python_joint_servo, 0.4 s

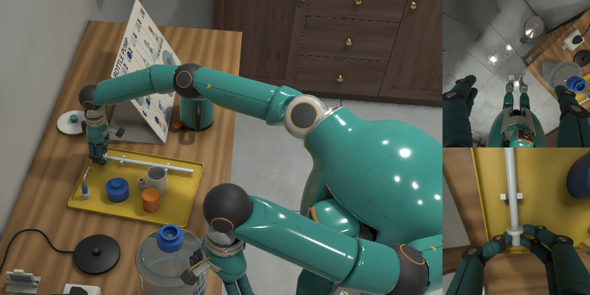R joints 60 83 -97 36 133 -67 -84, 345 -734 29, -2 2 -100, 75 66 0, 12, tips 0 -14 145, 12 18 146, -12 12 146. L joints 124 31 -74 50 -69 110 -39, 506 32 442, 0 0 -100, 0 -100 0, 126, tips 0 75 145, 12 -74 147, -12 -74 147. Torso joints 483. Base. Camera 872 440 1364, -45 -53 -72, -79 62 4
right.servo_j([1.051, 1.447, -1.692, 0.633, 2.321, -1.161, -1.468])
right.gripper.move(0.012)
right.move_thumb(0.000, -0.014, 0.145)
right.move_index(0.012, 0.018, 0.146)
right.move_middle(-0.012, 0.012, 0.146)
left.servo_j([2.172, 0.548, -1.292, 0.881, -1.211, 1.928, -0.686])
left.gripper.move(0.126)
left.move_thumb(0.000, 0.075, 0.145)
left.move_index(0.012, -0.074, 0.147)
left.move_middle(-0.012, -0.074, 0.147)
torso.move(0.483)
base.move(0.000, 0.000, 0.000)

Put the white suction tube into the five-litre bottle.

right.servo_j([1.203, 1.585, -1.766, 0.807, 2.259, -1.169, -1.395])
right.gripper.move(0.000)
right.move_thumb(0.000, 0.007, 0.135)
right.move_index(0.012, 0.002, 0.140)
right.move_middle(-0.012, -0.006, 0.138)
left.servo_j([2.168, 0.548, -1.293, 0.882, -1.211, 1.927, -0.687])
